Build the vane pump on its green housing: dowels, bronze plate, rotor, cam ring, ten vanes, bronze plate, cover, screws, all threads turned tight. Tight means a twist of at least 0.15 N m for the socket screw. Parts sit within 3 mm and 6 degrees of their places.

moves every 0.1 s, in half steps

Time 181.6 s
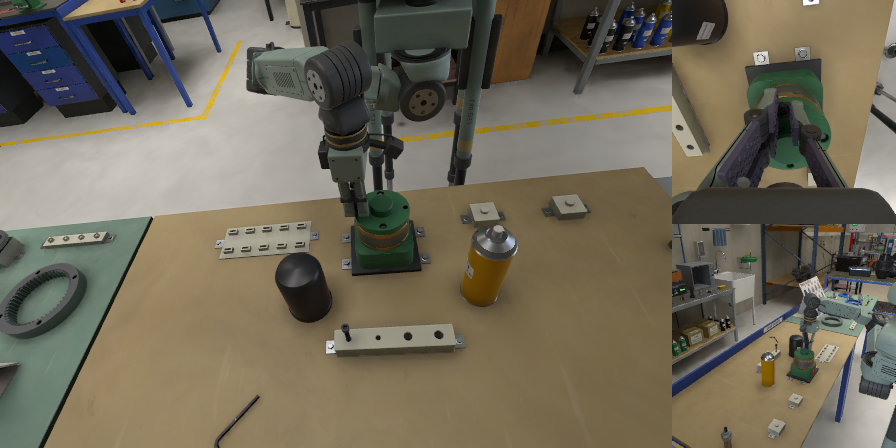C549 R492617356500600500510500600011e450583431

R501500502500496500497
hold
hold
hold
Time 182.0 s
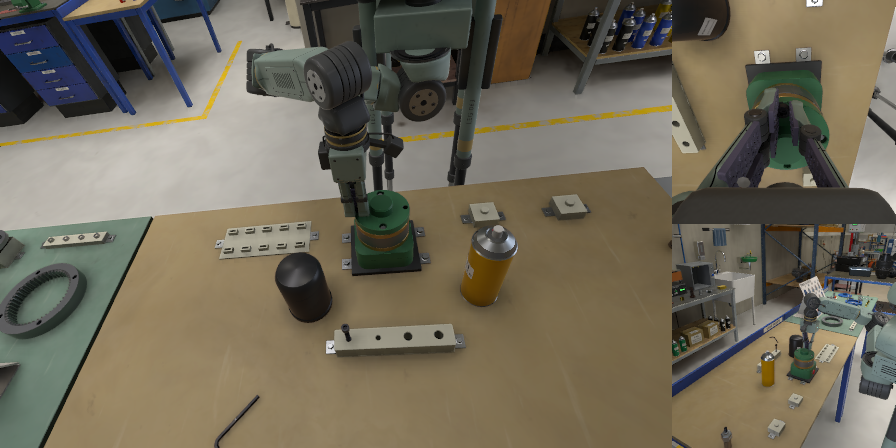C549 R492617356500600499507501600011e450584431

R501500502502534499500
R501500502502568499500e513462519
R503500501500594500500
R503500501500604500500
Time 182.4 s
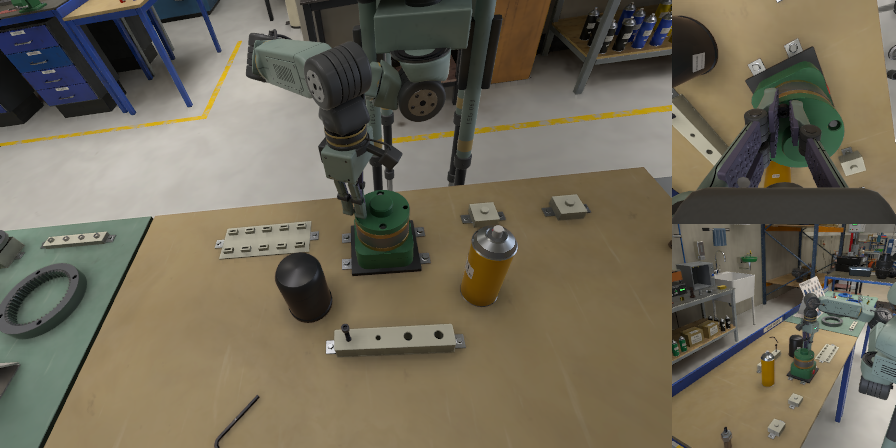C549 R492617356500600500553500585011e452578434

R503500501500610500500e512470512
R503500501500614500500e507484506
R500500500500614500500e503496501
R500500500500614500500e498506496
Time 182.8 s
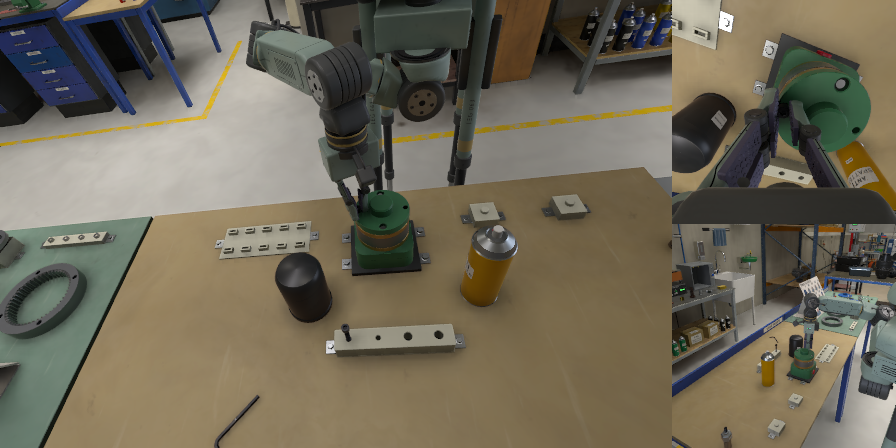C549 R492617356500600500597500522010e454573436

R500500500500612500500e499502498
R502500499500612500500e501498497
R500500500500610500500e502498499
R500500500500610500500e500500500
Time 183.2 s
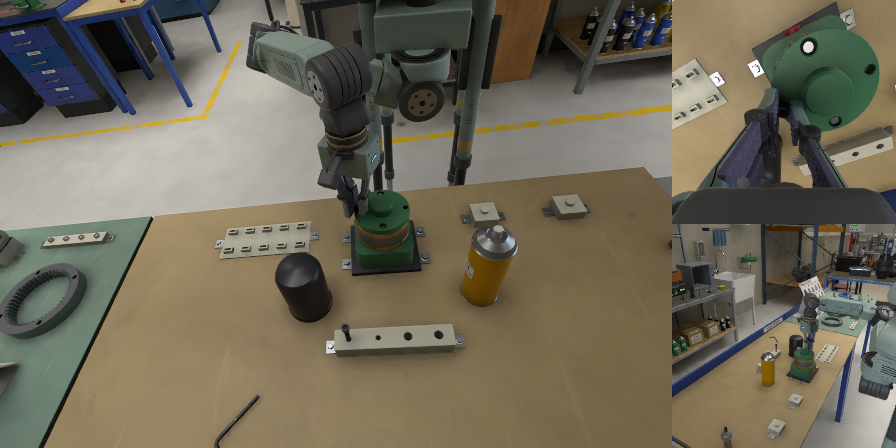C549 R492617356500600500584500446010e454574436

R500498500500612500500e499502498
R500498500500608500500e499502498
R500498500500600500500e500500500
R500498500500582500507
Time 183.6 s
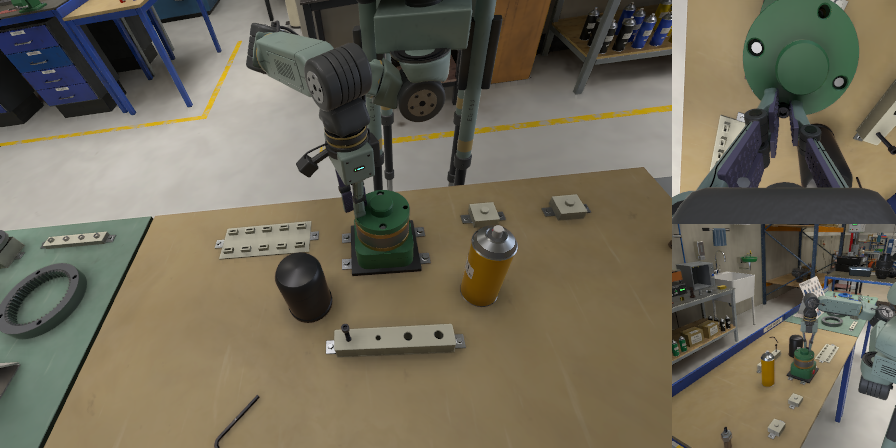C549 R492617356500600500526500404010e454574435

R500498500500558500500e504490505
R500498500500526500500e497506499
R500502500500482500500
R500502500500440500500
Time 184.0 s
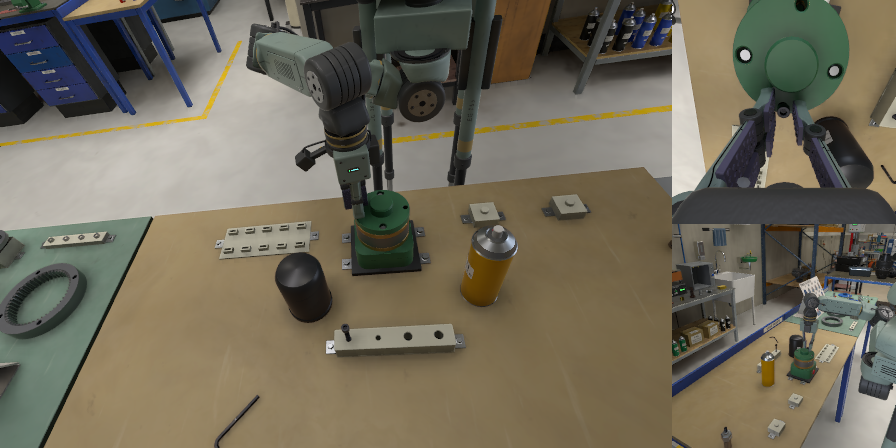C549 R492617356500600500520500402018e454574435

R500500500500408500500
R500500500500392500500
R500500500500390500500e488532483
R503500501500386500500e497510493
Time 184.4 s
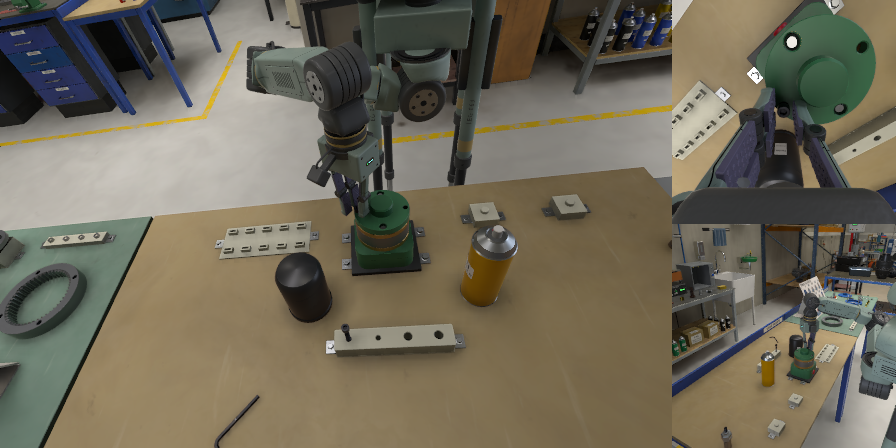C549 R492616356500600500581500441018e450583432

R503500501501386502500e501494502
R501502502501384502500e500502500
R501500502500386500500e501498502
R500500500502386499500e498502501
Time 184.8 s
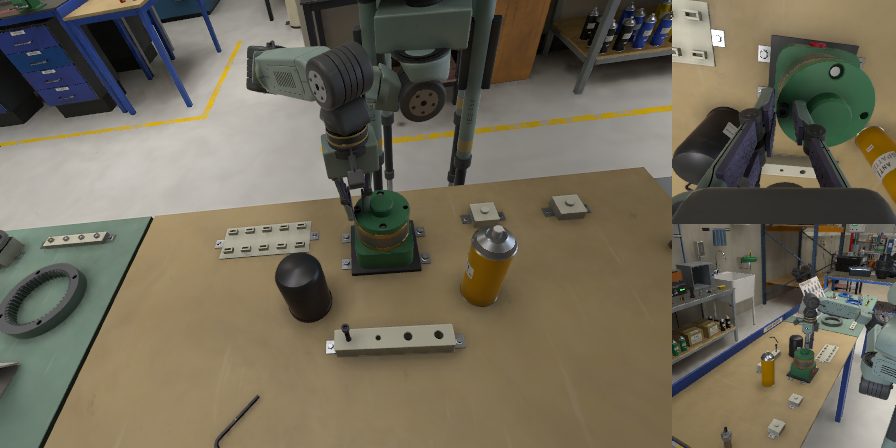C549 R492616356500600500598500519018e450583431

R498500501502388499500e500500500
R501500502500386500500e501500502
R501500502500386500500e498504501
R500500500500386500491e501496502
